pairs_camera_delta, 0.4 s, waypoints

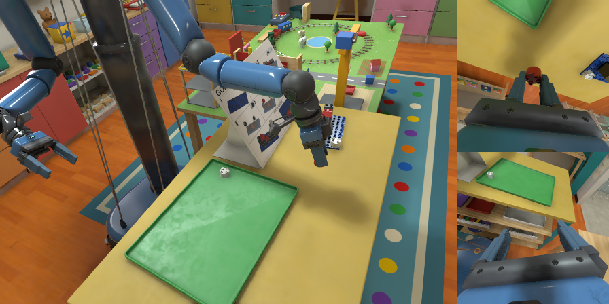R -484 39 888, 82 58 0, -25 34 -91, 94. L 251 14 832, 40 74 54, 23 -65 72, 31. Base. Camera 709, -12 -76 -64

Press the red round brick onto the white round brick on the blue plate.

R: position x=+0 y=+0 z=+0 | L: position x=+77 y=-72 z=+103 rotation rx=+0.8 ry=+20.3 rz=+17.5 grip=-30 | base forward=+0 left=+0 turn_left=+0.0
